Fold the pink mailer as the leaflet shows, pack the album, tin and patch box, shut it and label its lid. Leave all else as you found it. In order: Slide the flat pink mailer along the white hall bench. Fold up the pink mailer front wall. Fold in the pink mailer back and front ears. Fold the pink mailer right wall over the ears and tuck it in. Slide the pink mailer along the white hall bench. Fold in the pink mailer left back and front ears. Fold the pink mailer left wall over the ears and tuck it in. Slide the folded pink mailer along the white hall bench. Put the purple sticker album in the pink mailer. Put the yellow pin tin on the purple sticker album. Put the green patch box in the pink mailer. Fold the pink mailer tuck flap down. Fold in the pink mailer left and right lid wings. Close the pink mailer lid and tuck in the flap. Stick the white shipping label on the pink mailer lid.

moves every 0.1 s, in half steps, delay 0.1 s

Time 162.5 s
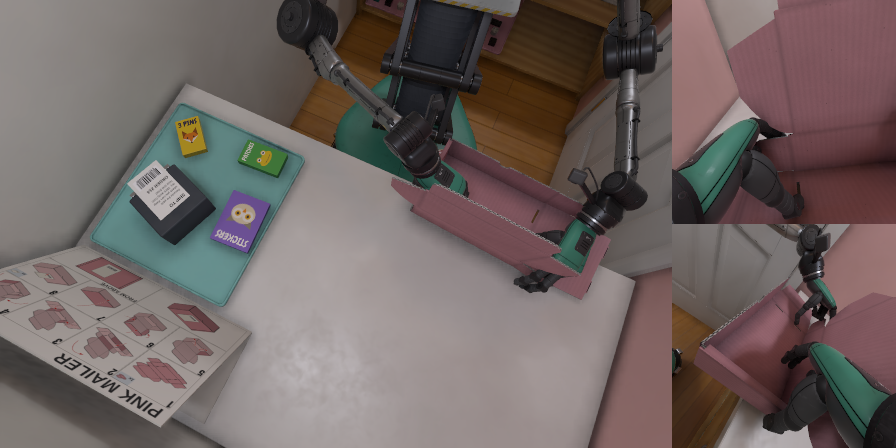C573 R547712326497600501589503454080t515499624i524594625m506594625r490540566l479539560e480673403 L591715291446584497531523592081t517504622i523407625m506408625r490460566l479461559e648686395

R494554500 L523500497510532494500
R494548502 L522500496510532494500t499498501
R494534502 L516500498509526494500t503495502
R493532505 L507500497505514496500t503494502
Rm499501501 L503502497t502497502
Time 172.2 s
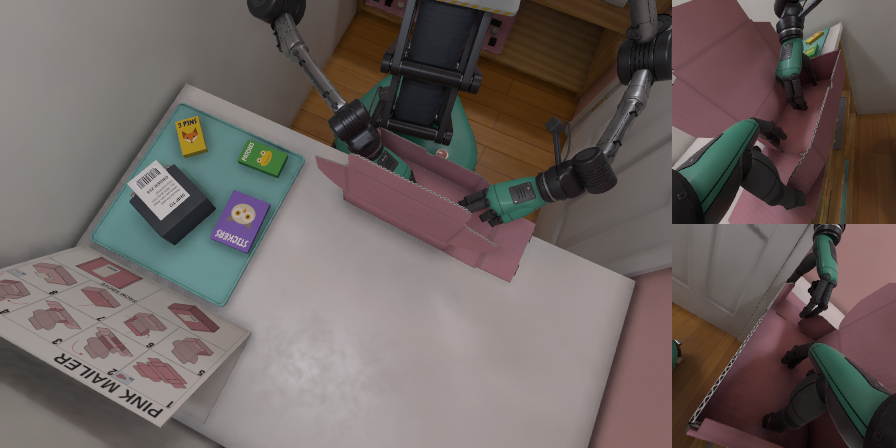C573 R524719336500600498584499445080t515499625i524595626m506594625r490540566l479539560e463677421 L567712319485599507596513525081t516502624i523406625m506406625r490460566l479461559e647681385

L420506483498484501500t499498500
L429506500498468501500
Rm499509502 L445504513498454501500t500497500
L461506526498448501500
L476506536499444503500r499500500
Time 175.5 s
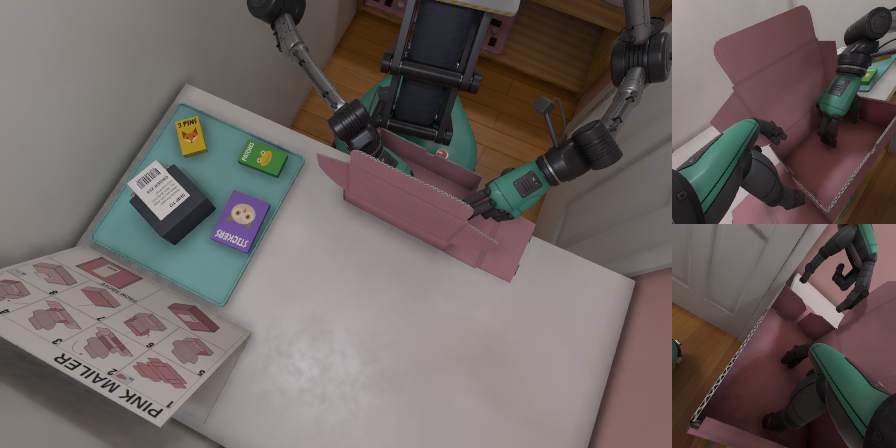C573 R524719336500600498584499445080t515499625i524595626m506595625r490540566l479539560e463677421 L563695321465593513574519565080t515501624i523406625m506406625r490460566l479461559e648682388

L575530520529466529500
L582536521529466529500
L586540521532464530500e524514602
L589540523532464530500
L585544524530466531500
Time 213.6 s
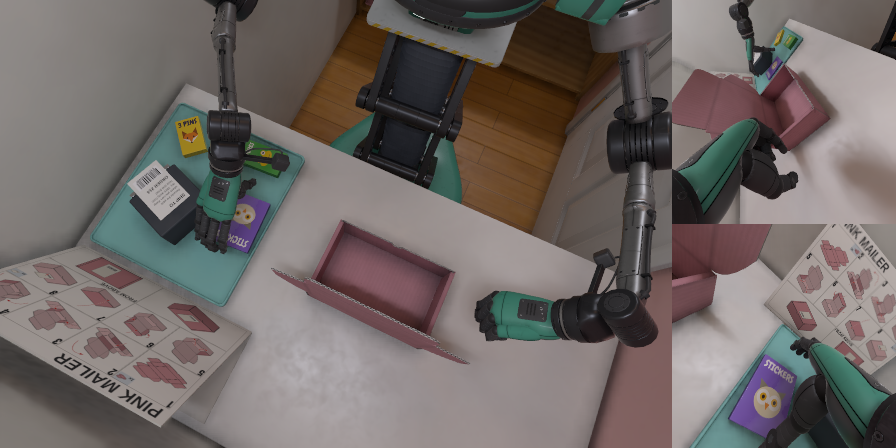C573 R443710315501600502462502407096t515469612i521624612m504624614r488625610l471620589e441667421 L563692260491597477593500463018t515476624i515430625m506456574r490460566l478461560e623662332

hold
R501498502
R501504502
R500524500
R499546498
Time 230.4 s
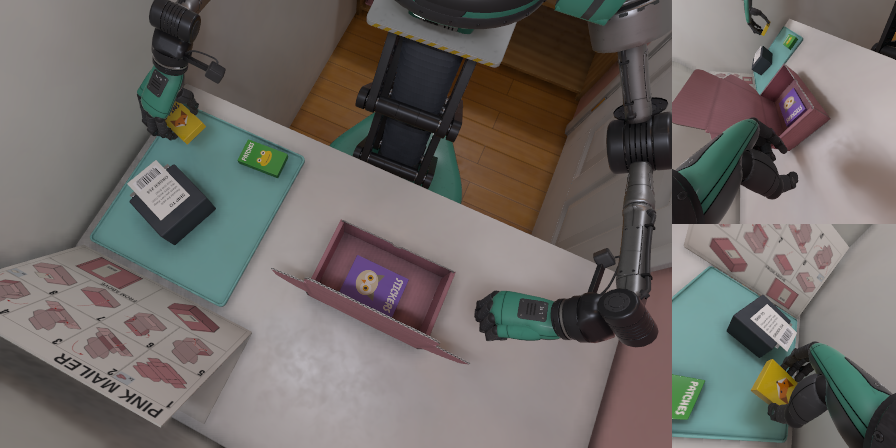C573 R416692360502600508437508422050t514514624i521579626m504578626r488576621l472574609e450670453 L563692260491597477593500463018t515476624i515430625m506456574r490460566l478461560e623662331

R576494428496454497500i500489498
R580498426496454497500t502519497r500499501
R581500423496452497500
R581500423496452497500
R581500423496454497500t501521497m500492498r499498500
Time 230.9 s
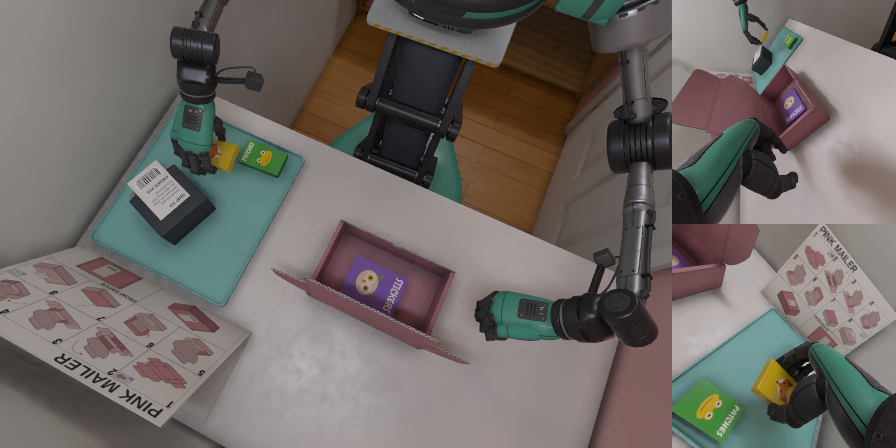C573 R436691340499600507475507403050t515514624i521579625m504578626r488575622l472574609e444669442 L563692260491597477593500463018t515476624i515430625m506456574r490460566l478461560e623662331

R582500422494454497500
R582498422494452497500
R583498424496452497500
R583500424496454497500
R584500425496454497500
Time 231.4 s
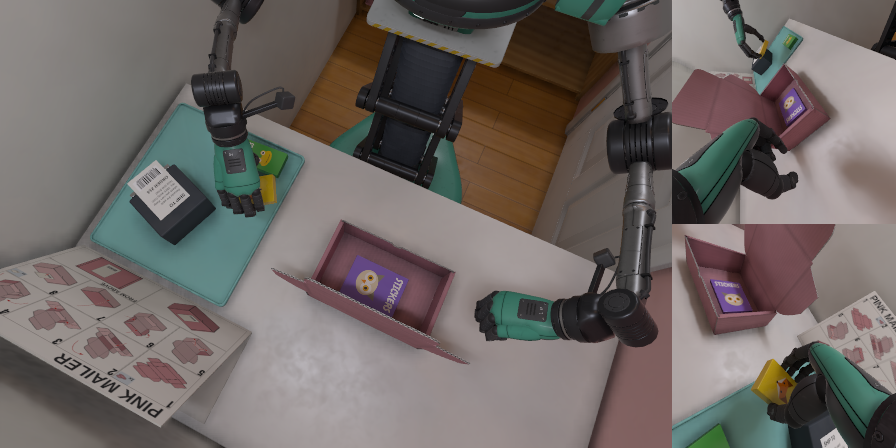C573 R459691318499600504522504403050t515514624i521579625m504578626r487574622l472574609e445671418 L563692260491597477593500463018t515476624i515430625m506456574r490460566l478461560e623662331

R585500427496454497500
R590500431496456497500
R593502437497456499500
R595502440497456499500
R596502442499458498500
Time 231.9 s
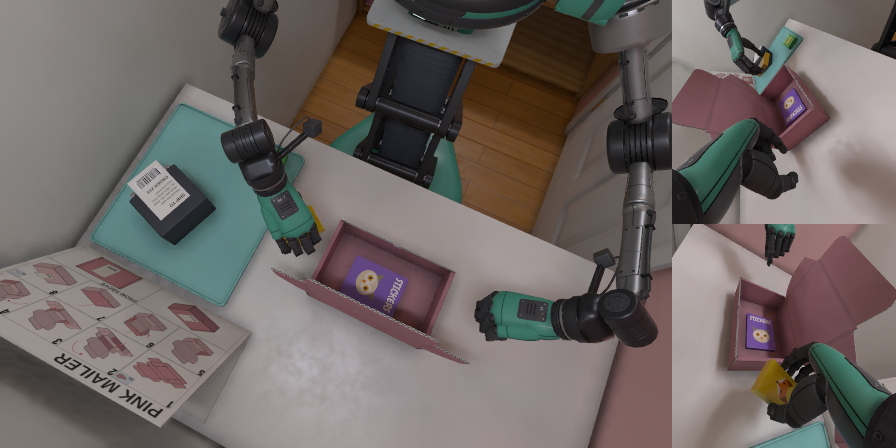C573 R482692301499600502559502419050t515514624i521579625m504578626r487574622l472574609e453669396 L563692260491597477593500463018t515476624i515430625m506456574r490460566l478461560e623662331

R598502441500458500500
R599502443498458501500
R597506444497460499500e549462424
R591512445499462498500e551456428
R573528455499468498500
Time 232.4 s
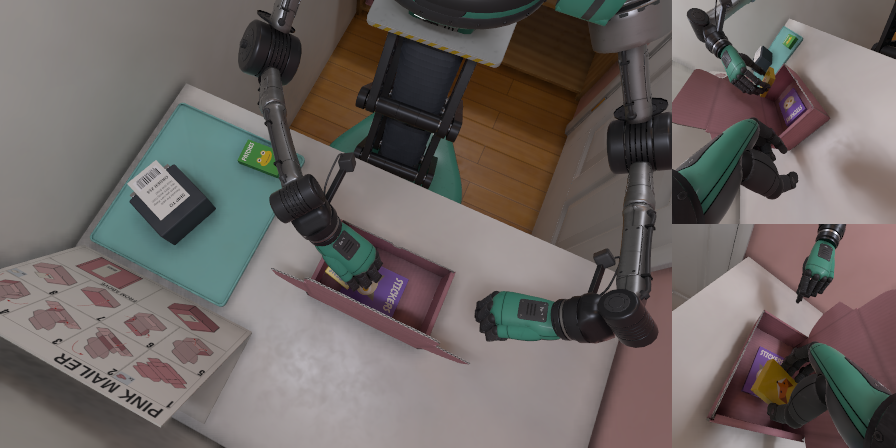C573 R507694286498600501584502447050t515514624i521579625m504578626r487574622l472574609e466661375 L563692260491597477593500463018t515476624i515430625m506456574r490460566l478461560e623662331

R552550471499476498500
R530572483498488501500
R512584493498496501500
R502580499
R500560500
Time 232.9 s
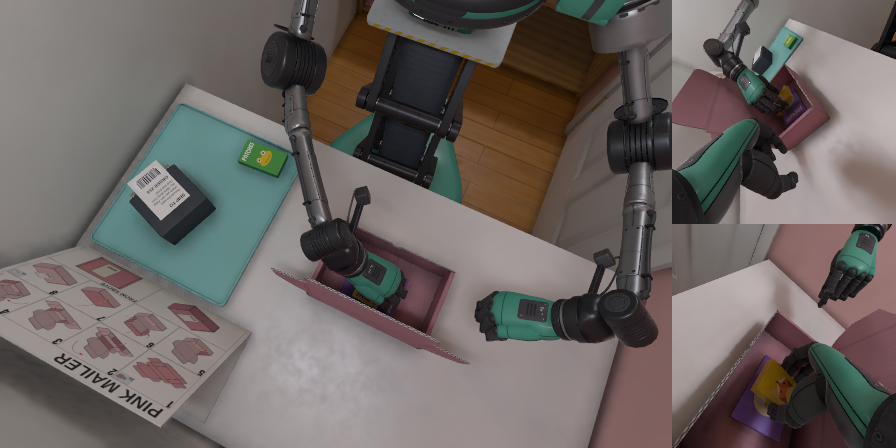C573 R514710282498600501590502457050t515514624i521579625m504578626r487574622l472574609e475660370 L563692260491597477593500463018t515476624i515430625m506456574r490460566l478461560e623662331

R500534500
R498520501
R497514502
hold
R498508501503500501500
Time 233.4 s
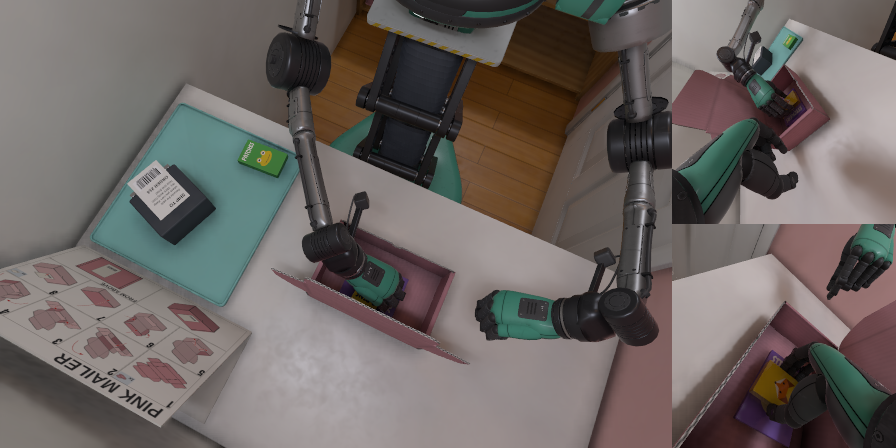C573 R515715282499600500590501456049t516513625i521578625m504577625r487576622l472574609e477661371 L563692261491597477593500463018t515476624i515430625m506456574r490460566l478461560e623662332

R500500500500500500500
hold
R499500498
Rt500523496m499494499r501497499
R500500500500500500500
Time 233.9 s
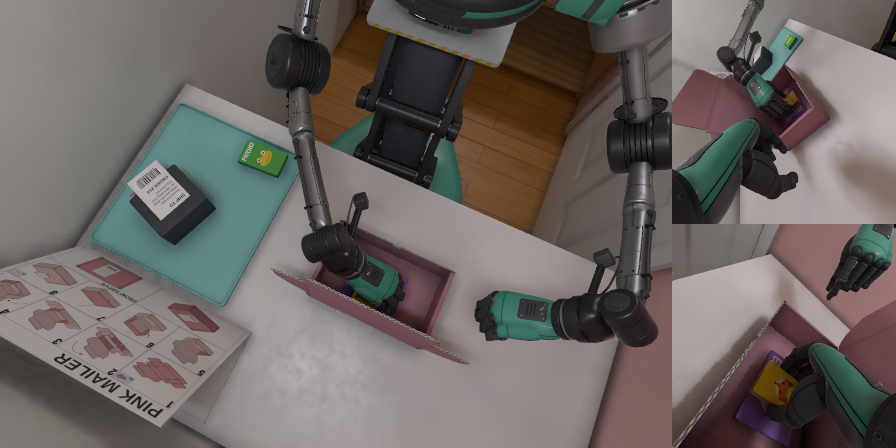C573 R515715281499600499590501457050t516513625i521578625m504577625r487576622l472574609e477662371 L563692260491597477593500463018t515476624i515430625m506456574r490460566l478461560e623662331

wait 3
Rt500516498i500493499m500496499r501498500
R499504503503500501500t500505500i500498500m500499500r500499500
R499508503t500499500i500501500m500501500r500501500l500501500
Rt500499500i500501500m500501500r500501500l500502500
R498506501501500502500t500498500i500502500m500502500r500502500l500503500
Rt500498500i500502500m500503500r500503500l500503500
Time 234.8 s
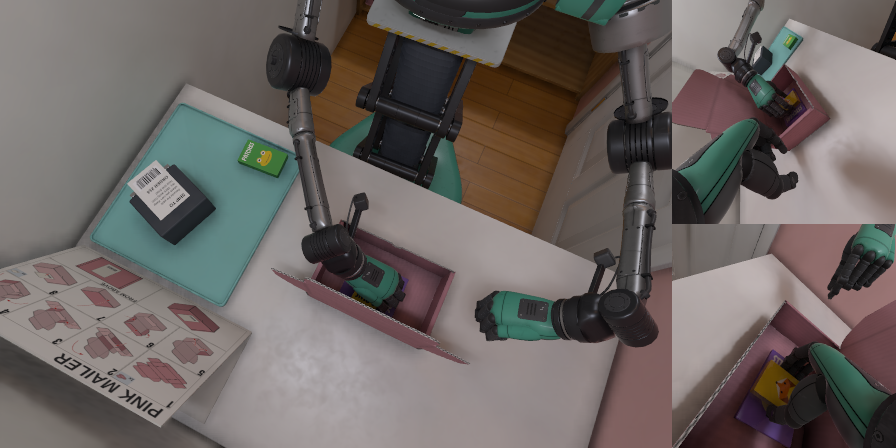C573 R515716282499600500590501457053t515511625i521579625m503578625r487577622l472574609e477661371 L563692260491597477593500463018t515476624i515430625m506456574r490460566l478461560e623662331

Rt500495500i500506500m500507500r500509500l500508500
Rt500491500i500514500m500514500r500513500l501514499
R500500500t500489500i500517500m501518500r500515500l501516498
Ri500517499m501518499
Ri500506499m501514499
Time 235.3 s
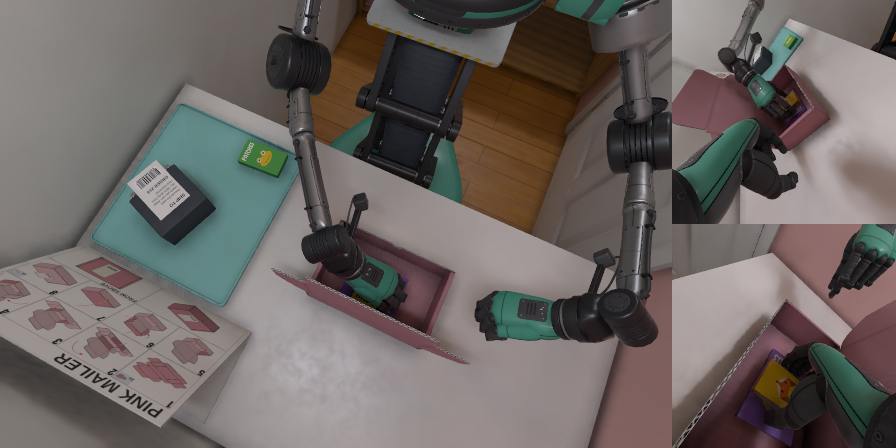C573 R514716282498600500590502457079t515500625i521595625m504594625r487593622l473592608e477661371 L563692260491597477593500463018t515476624i515430625m506456574r490460566l478461560e623662331

Ri500499500l500503499
Ri500495501m500503500
R500498500m500499501
R500494500m500497501
R500486500t500501500m500495501
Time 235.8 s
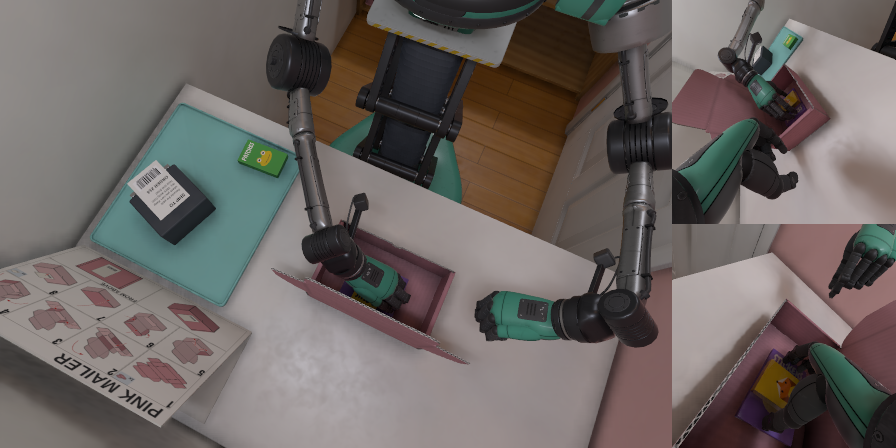C573 R514716282498600500590502457087t515498625i521596625m504604624r487596622l473596607e477661371 L563692260491597477593500463018t515476624i515430625m506456574r490460566l478461560e623662331

R500474500m500493501
R500458500m500494500
R498444501
R493430504499502498500
R485424511498508497500
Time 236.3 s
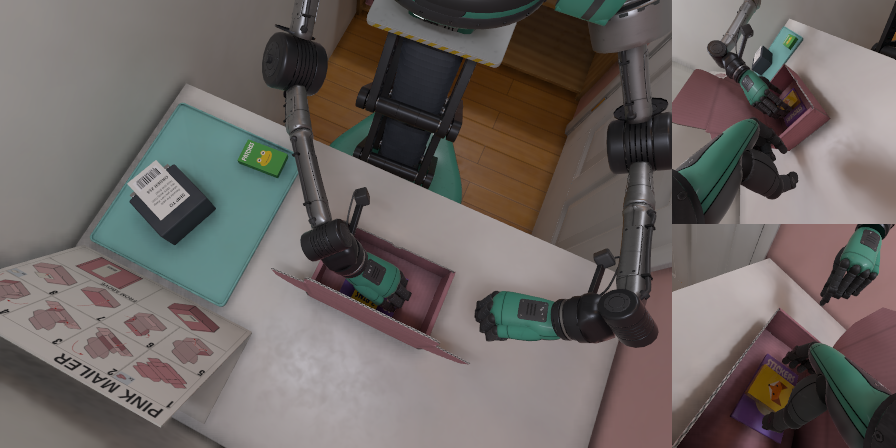C573 R514708282498600500590502457082t515499625i521595626m504596625r487596622l473596607e475660371 L563692260491597477593500463018t515476624i515430625m506456574r490460566l478461560e623662331

R464432522494518494500
R441450538490526490500
R419470552485536485500
R405486560483542482500
R401494565483544482500
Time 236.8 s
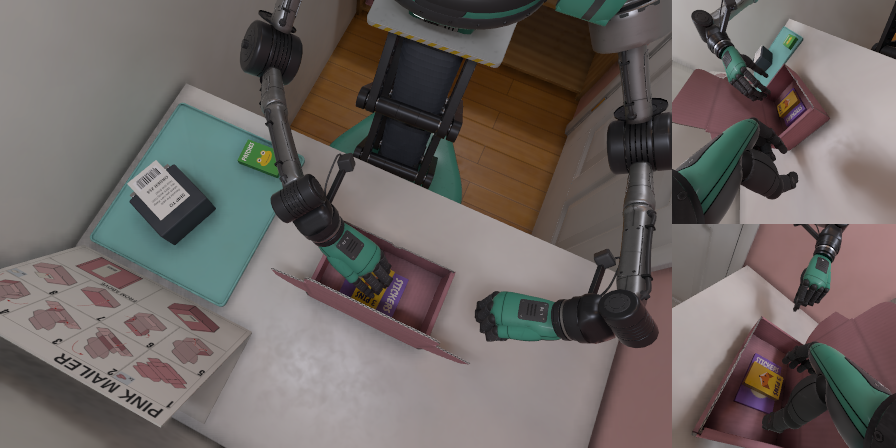C573 R503692288505600492580491441081t515499625i521595626m504595625r487596622l473596607e462666383 L563692260491597477593500463018t515476624i515430625m506456574r490460566l478461560e623662331

R401496565483544482500
R406496562483544482500
R411498559487542484500
R423498559493540488500
R433498560504540491500
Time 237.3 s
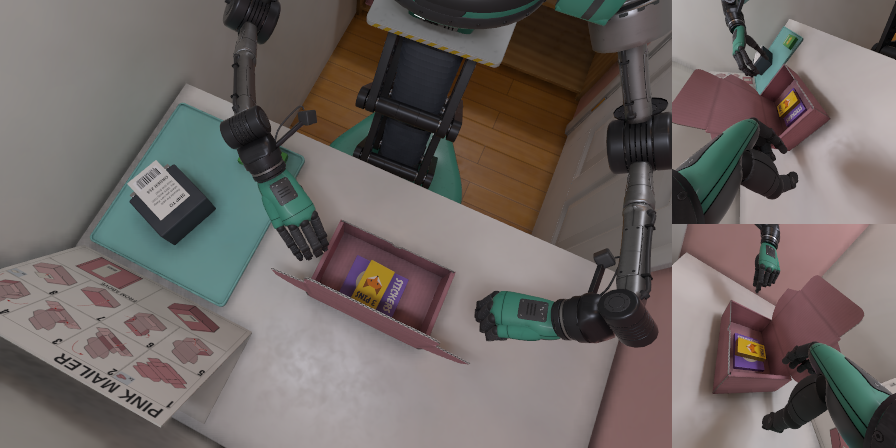C573 R478690304513595473549470418081t515499625i521595626m504595625r487596622l473596607e450675415 L563692260491597477593500463018t515476624i515430625m506456574r490460566l478461560e623662331

R444496563516540496500
R452496566526540497500
R462496567534540499500
R467498569540538498500
R471498567543536499500
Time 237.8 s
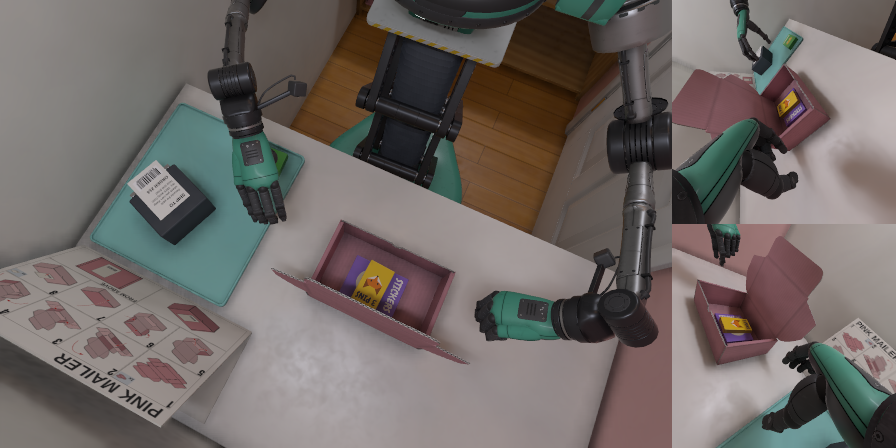C573 R464689321509598483515482403081t515499625i521595626m504595625r487596622l473596606e447673432 L563692260491597477593500463018t515476624i515430625m506456574r490460566l478461560e623662331

R473498566544536501500
R474498567544538501500
R472502568544538501500
R473510566539534501500
R474520560531530501500
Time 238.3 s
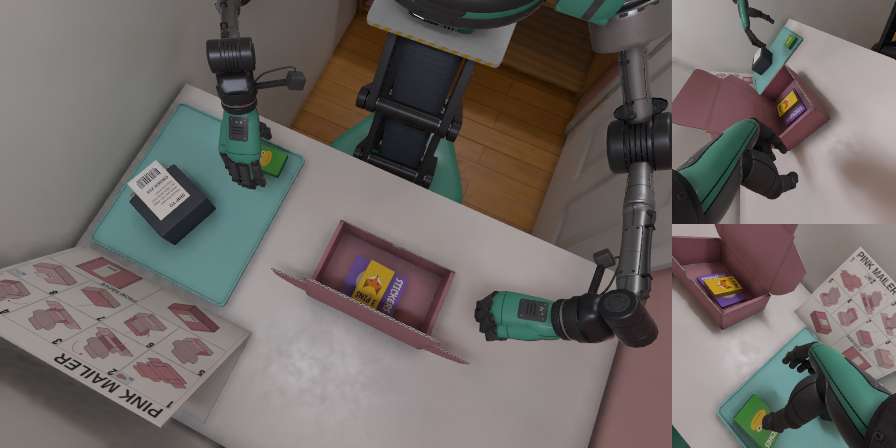C573 R457689340510598517482519403081t515499625i521595626m504595625r487596622l473596606e443669433 L563692260491597477593500463018t515476624i515430625m506456574r490460566l478461560e623662331

R482536546514524504500
R489552534498516508500e517506555
R497576520479508512500
R501586511469502515500
R501558506476500511500
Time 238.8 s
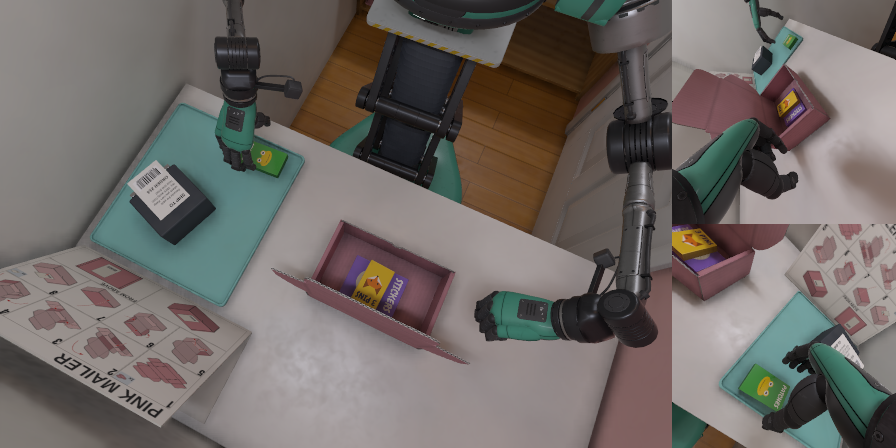C573 R453701351510597521463523410081t515499625i521595626m504595625r487596622l473596606e445669445 L563692260491597477593500463018t515476624i515430625m506456574r490460566l478461560e623662331

hold
hold
hold
hold
R501504502498500501500
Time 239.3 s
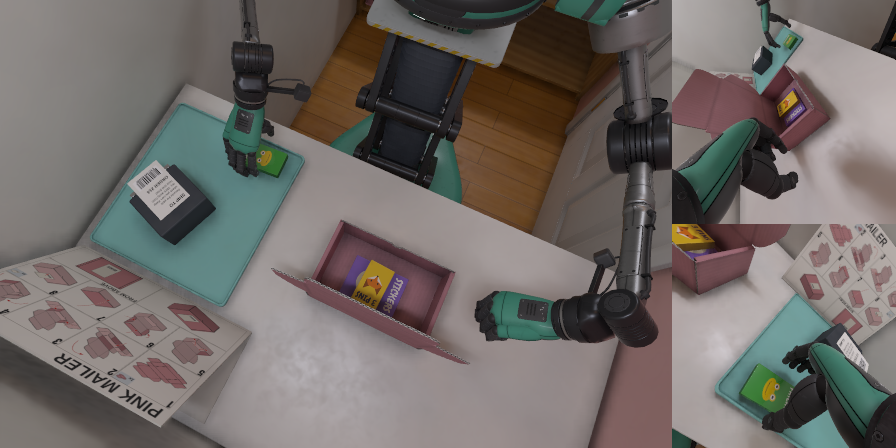C573 R453708351505599511462512408081t515499625i521595626m504595625r487596622l473596606e449669452 L563692260491597477593500463018t515476624i515430625m506456574r490460566l478461560e623662331

R500524504491498505500
R500546504483498507500
R499552503485500506500
R498544501
R500524500498500501500
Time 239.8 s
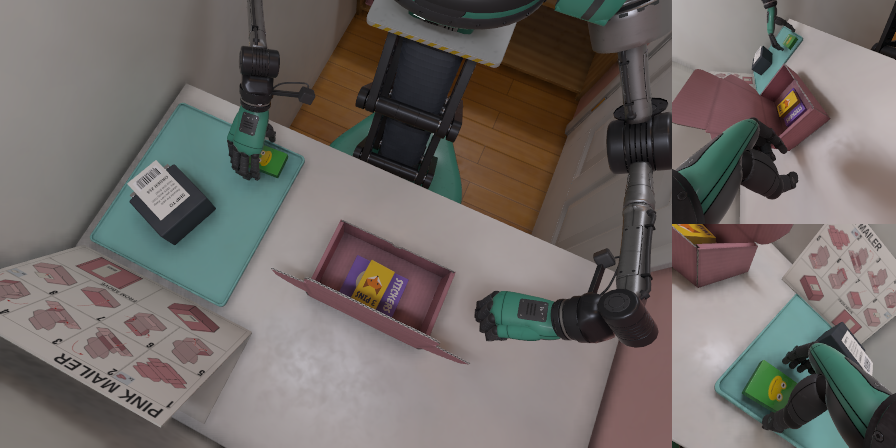C573 R453716352501600502463503407081t515499625i521595626m504595625r487596622l473596606e453669458 L563692261491597477593500463018t515476624i515430625m506456574r490460566l478461560e623662331

R500508500
hold
hold
Rt500502500i500498500m500497500r500498500l500498501
R499502503t500508500i500492500m500491500r500492500l500493503
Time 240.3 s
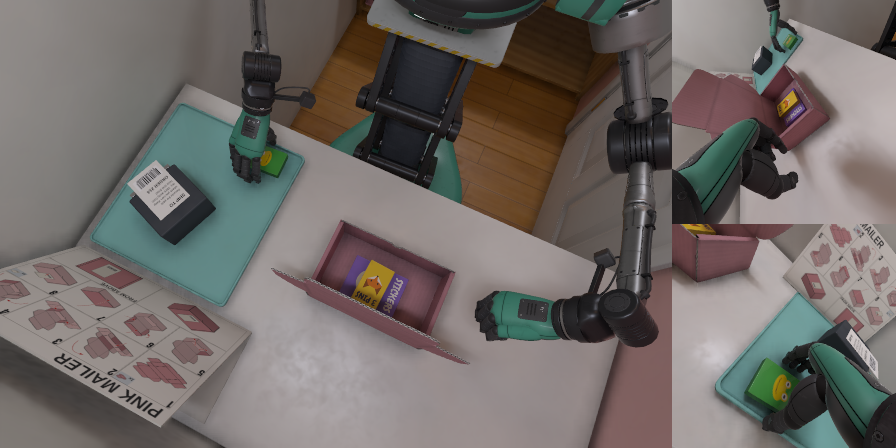C573 R453718351501600502463502407082t515498624i521595626m504595625r487596622l473596606e454670458 L563692260491597477593500463018t515476624i515430625m506456574r490460566l478461560e623662331

Rt500512500i500489500m500488500r500488500l500489503
Rt500512500i500489500m500488500r500488500l500489502
Rt500509500i500489500m500490500r500489500l500493500
Rt500508501i499500500m500501500r500498500l500499499
Rt501519500i500497500m500501500
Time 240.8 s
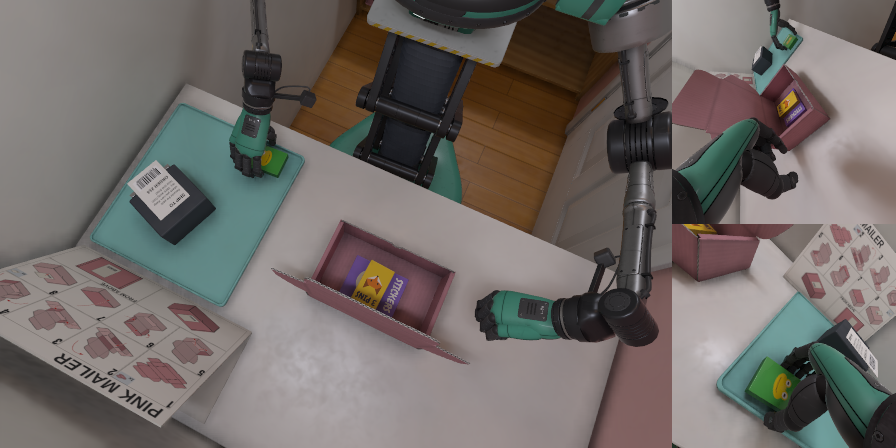C573 R453718352501600502463502407063t515502624i521580626m504580625r487580622l473583609e454670458 L563692261491597477593500463018t515476624i515430625m506456574r490460566l478461560e623662331

Rt502531498i500493499m500499499l500502500
Rt502535497i500489499m500496499
hold
Rt502535493i500486497m500491499r500498500l500498500
Ri500483497m500490499r500493500l500492500
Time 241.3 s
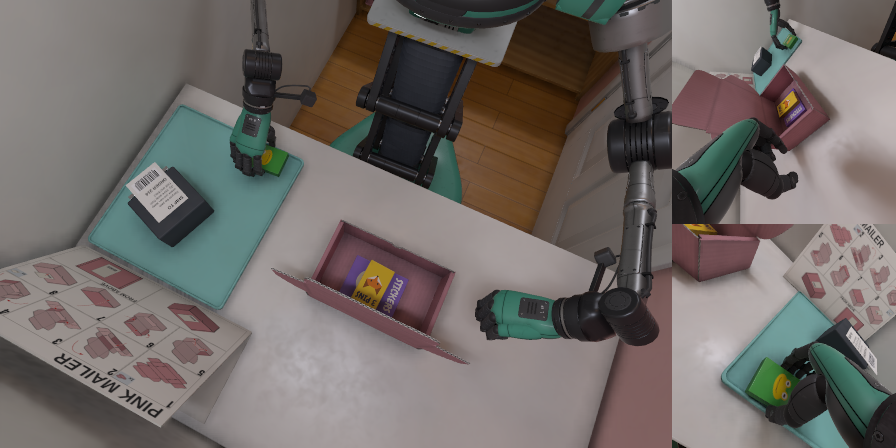C573 R453718352501600502462503407053t516511625i521579625m504580624r487582622l473585609e454670459 L563691261491597477593500463018t515476624i515430625m506456574r490460566l478461560e623662331

Ri500482497r500492500l500491500
Rt500532493i500483497
R498496497500498500500t500530495i500486498m500493499
R496462493511486496500t499527495i500488498m500495499
R495420491524474489500t499523496i500491498
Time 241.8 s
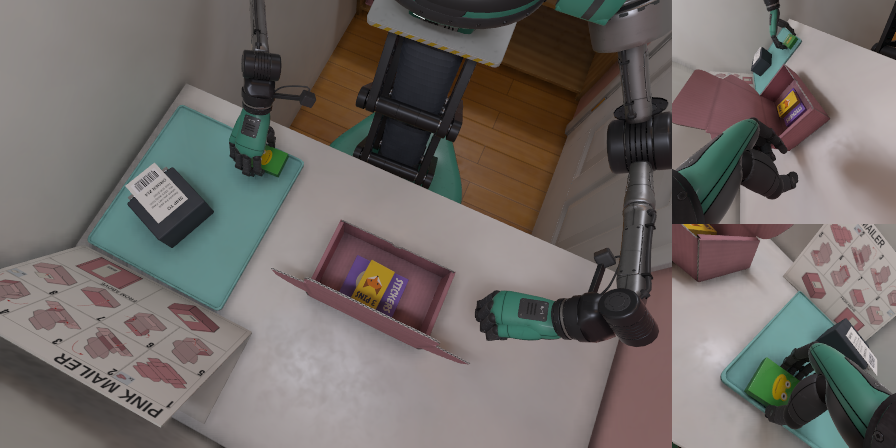C573 R453717352502600504463504407052t517511625i521577625m504577625r487577622l473575609e453670458 L563692261491597477593500463018t515476624i515430625m506456574r490460566l478461560e623662331

R497398490532466487500t498519497i500492499m500496499
R503400489530464488500t498516498i500493499r500497499
R510418476521462488500t498515498i500491499
R514438460511460491500t499517498
R523462439499456494500t499518498i500490499r501498499
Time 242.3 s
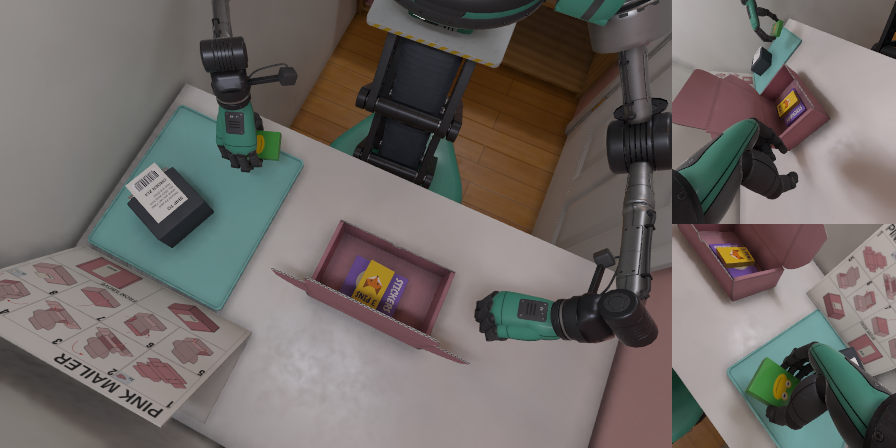C573 R454695348506596526495527404052t515510624i521578625m504578625r487578622l473575609e439663442 L563692260491597477593500463018t515476624i515430625m506456574r490460566l478461560e623662331

R529480424489454497500t499520498m500495499
R534492417482454496500
R535496414479456496500t500520498r500498500
R535500414479456496500
R537500415478454498500
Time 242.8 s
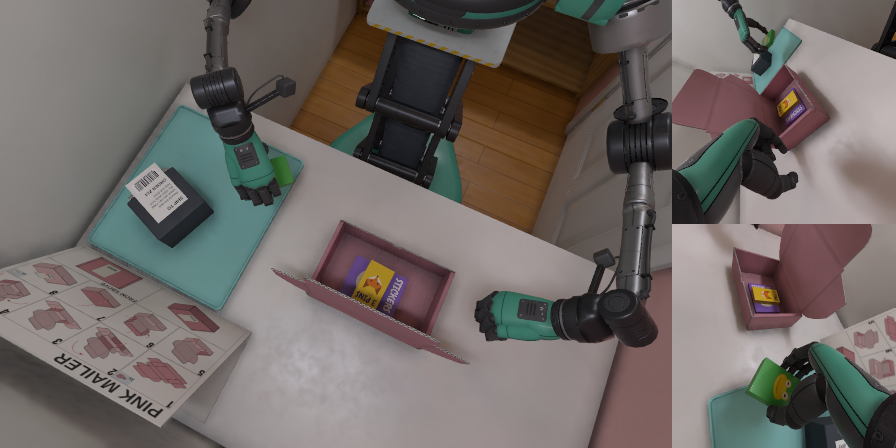C573 R463691325500599515538514409052t515511624i521578625m504579625r488579622l473575609e441667418 L563692260491597477593500463018t515476624i515430625m506456574r490460566l478461560e623662331

R543500417480456497500
R549500420483458498500
R562500426487464498500
R574502436492468498500
R586502441495472498500
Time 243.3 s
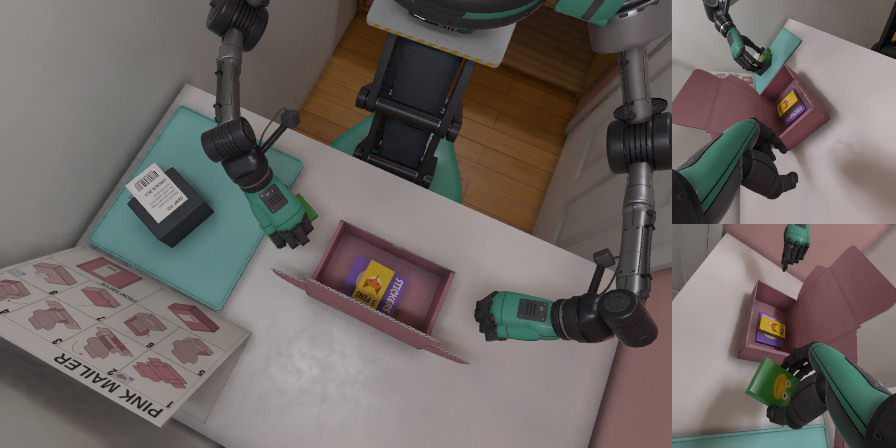C573 R477692305499600502568503427052t515511624i521578626m504579625r488579622l473575609e448667398 L563692260491597477593500463018t515476624i515430625m506456574r490460566l478461560e623662331

R591502442497474499500
R594502443498474501500
R595502445498474501500
R597504444497474499500
R595508445499474498500
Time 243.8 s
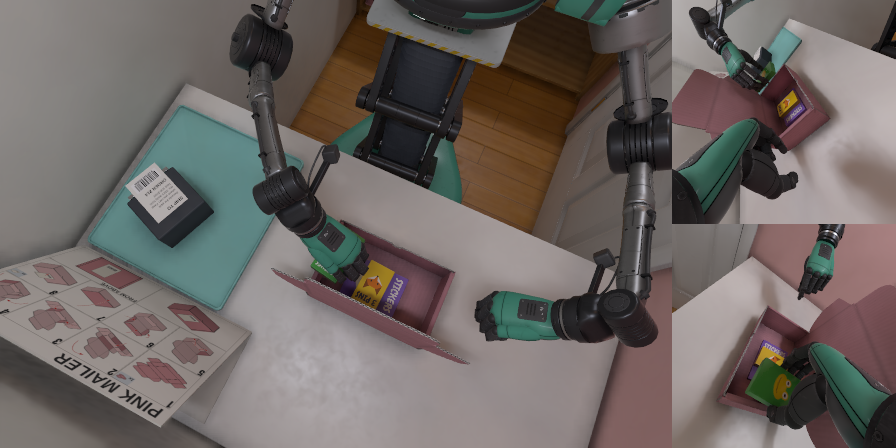C573 R502693289498600501584502446052t515511624i521578626m504579625r488579622l473575609e462663378 L563692260491597477593500463018t515476624i515430625m506456574r490460566l478461560e623662331

R579524453500478500500t501519498i499489498m500494499
R557542466498484501500
R530564481
R510576494499498498500t501520498m500493499
R501568502t501521497i500489498
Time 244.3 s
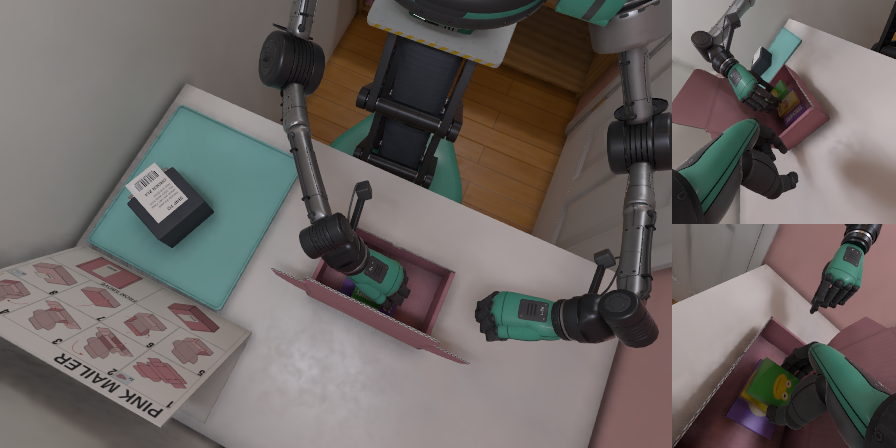C573 R515703281498600501590502457052t515511624i520578625m504578625r488579622l473575609e474659370 L563692260491597477593500463018t515476624i515430625m506456574r490460566l478461560e623662331

R497546502t501522497
R498524501r500497500
hold
hold
hold
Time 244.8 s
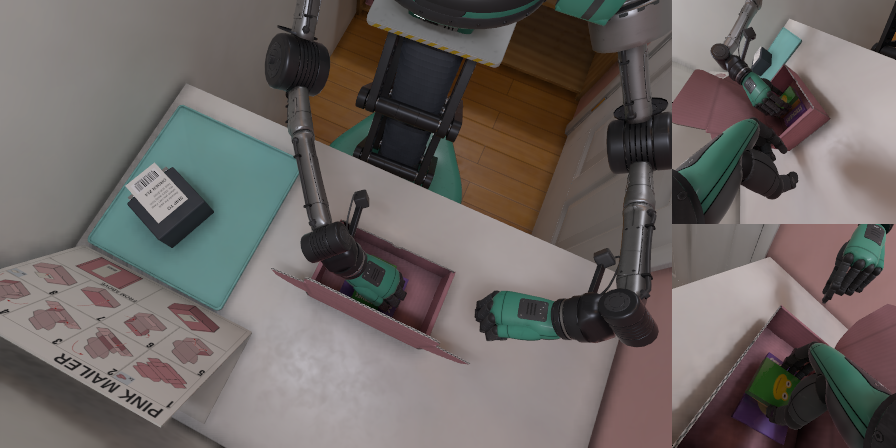C573 R515711282499600501590502457052t515511624i520578625m504578625r487578622l473575609e476661370 L563692261491597477593500463018t515476624i515430625m506456574r490460566l478461560e623662331

Rt501516498i500492499m500495499r500498500
R500502500t500505500i500497500m500498500r500499500
Rt500499500i500501500m500501500r500501500l500501500
Rt500499500i500502500m500502500r500502500l500502500
Rt500499500i500502500m500502500r500503500l500503500
Rt500499500i500502500m500503500r500503500l500503500
Rt500496500i500506500m500506500r500507500l500507500
Rt500492500i500511500m500511500r500511500l500514499
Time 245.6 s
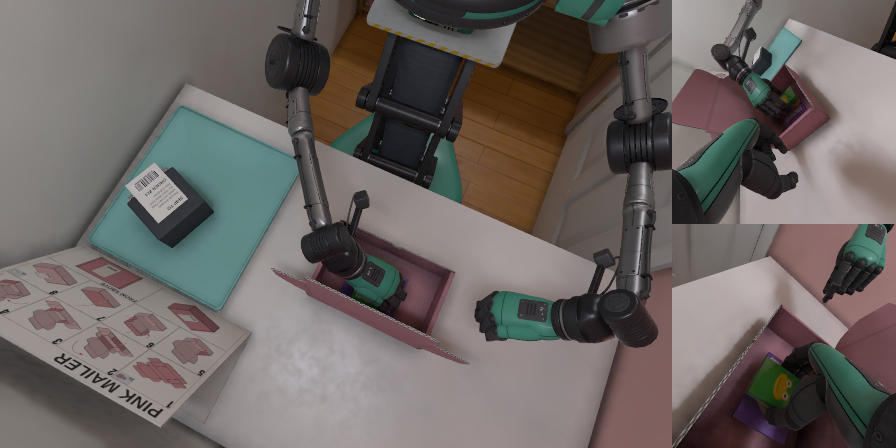C573 R515712282498600501590502456060t515507624i520582625m504582625r487583622l472580609e476661370 L563692260491597477593500463018t515476624i515430625m506456574r490460566l478461560e623662331

Rt500494500
Rt500498500
Rl500502499
R500498500i501501500
R500496500
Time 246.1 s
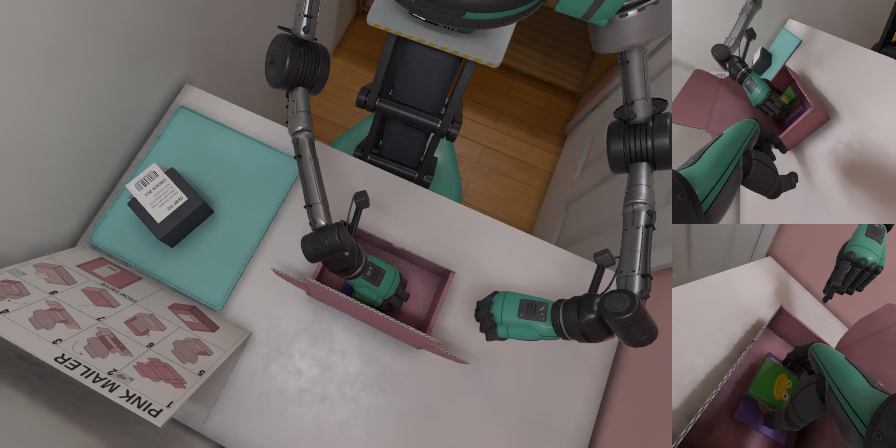C573 R515712282498600501590502456074t515502624i521591625m504591625r487592622l472592608e476661370 L563692260491597477593500463018t515476624i515430625m506456574r490460566l478461560e623662331

R500492500
R500486500l501499501
R500468500
R500448500l500499500
R499422503l500501500
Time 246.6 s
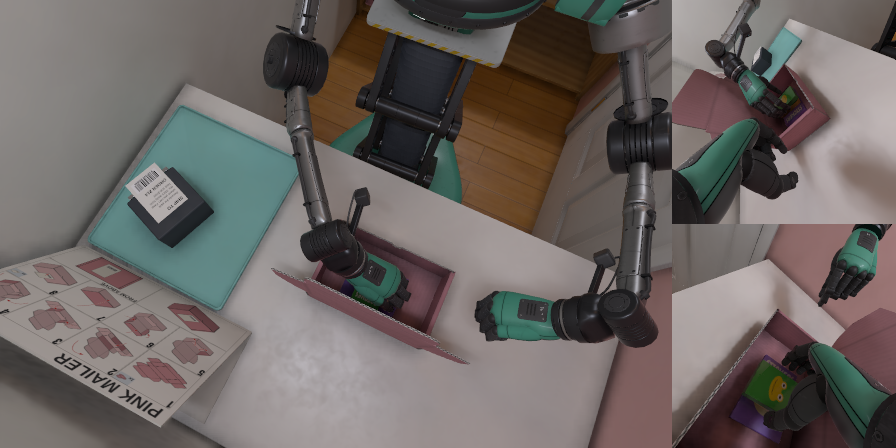C573 R515707281498600501590502456074t515502624i521591625m504591625r487592622l473592608e476660370 L563692260491597477593500463018t515476624i515430625m506456574r490460566l478461560e623662331

R499412503
R500438500l500500501
Rl500501500
R500498500
Rl500501500
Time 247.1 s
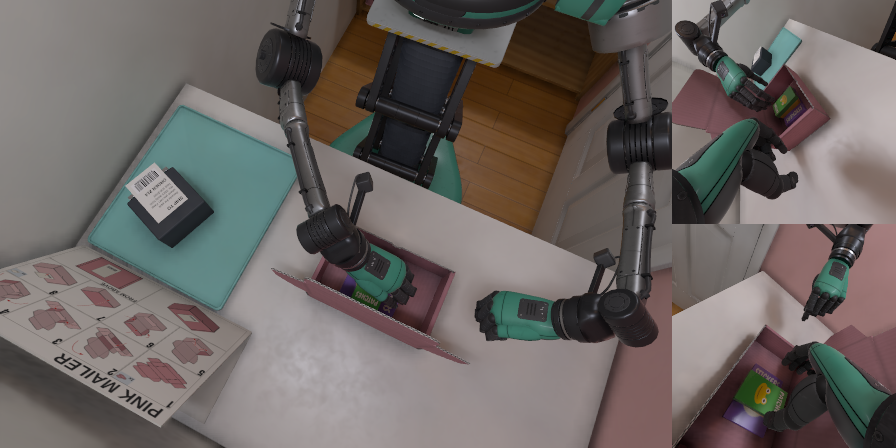C573 R515693282498600501590502456074t515502624i521591625m504591625r487592622l473593608e473657369 L563692260491597477593500463018t515476624i515430625m506456574r490460566l478461560e623662331

hold
hold
R499466510497522499500t500505500i500493500m500494500r500495500l500496501 L490502503
R498434517495544498500t500511500i500488500m500489500r500490500l500492501 L480508505
R494418522493554499500t500512500i500487500m500488500r500489500l500488501e450508530 L476508506
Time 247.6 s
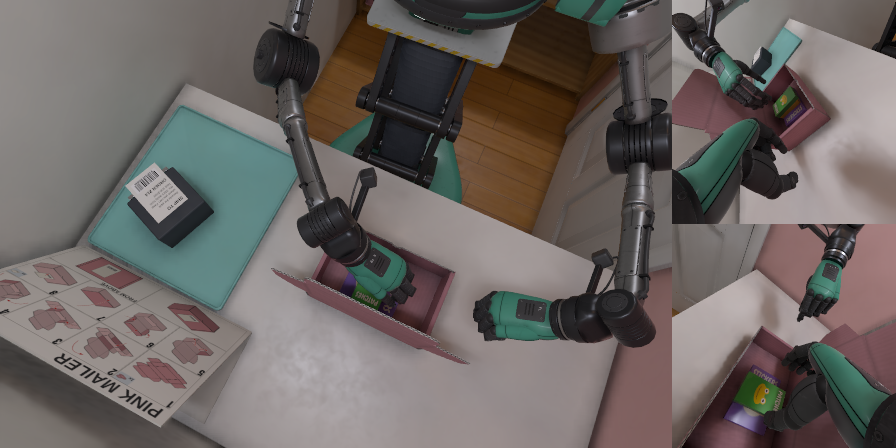C573 R514686283499600499582500443064t515507625i521585625m504586625r487587622l473586610e470659372 L561693261491597478593500463018t515476624i515430625m506456574r490460566l478461560e622663331

R494418522493556499500t500511500i500488500m500488500r500488500e443486521 L476508506
R498418517495554498500t500510500i500495500m500490500r500489500e449474510 L472510507
R501418511494554497500t499508500i500495500m500495500r500495500l499495499e472476499 L468512509
R502416503494554497500t499503500i500496500m500496500r500496500l499499499 L468512509
R503414498495554498500t500503500l500498499e501464477 L466512510
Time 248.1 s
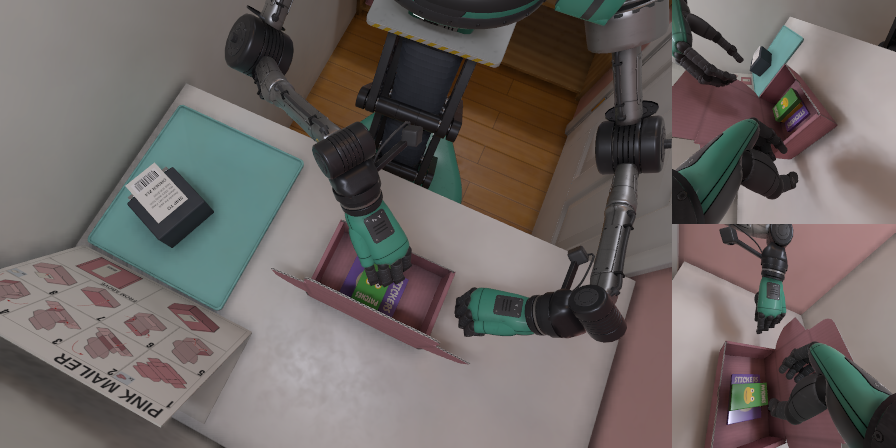C573 R514667287499600494550495413038t515520625i521574625m504573625r487574622l473576610e460656374 L554695262491597477593500463018t515476624i515430625m506456574r490460566l478461560e620664331

R507414492495554498500t501506499i500497500m500497500l500499500e502446467 L464512513
R507416487495554498500t500502500i500499500m500499500l500498500e511442462 L463512516
R503420480495554498500e514434460 L465516515
R497432470495552498500m500501500e518434462 L468522516
R485452453495544498500t500499500 L475530512
